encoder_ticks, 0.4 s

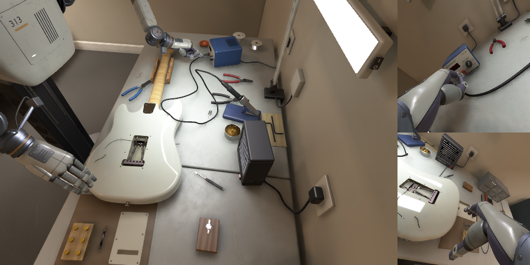R joints 5 100 -22 144 45 -54 70, 388 -316 157, 0 0 -100, 100 0 0, 96, tips 15 -12 123, 21 106 124, 4 106 125, -13 107 122, -28 104 102. L joints 40 84 -86 117 -12 -59 118, 454 478 17, 33 19 -93, -80 -47 -38, 0, tips 33 -78 95, 28 -106 124, 6 -40 64, -10 -37 59, -22 -37 55. Torso joints 641. Base. Camera 806 -482 716, -19 58 -79, 95 31 0
2099,3183,1801,3684,2566,1437,2845,96,15,-12,123,21,106,124,4,106,125,-13,107,122,-28,104,102,2499,3005,1068,3377,1906,1372,3392,0,33,-78,95,28,-106,124,6,-40,64,-10,-37,59,-22,-37,55,641,0,0,2048

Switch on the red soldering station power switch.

2100,3184,1800,3685,2565,1439,2846,96,15,-12,123,21,106,124,4,106,125,-13,107,122,-28,104,102,2509,2980,1080,3329,1929,1388,3377,0,32,-78,94,29,-110,121,6,-40,64,-10,-37,59,-22,-37,55,641,0,0,2048
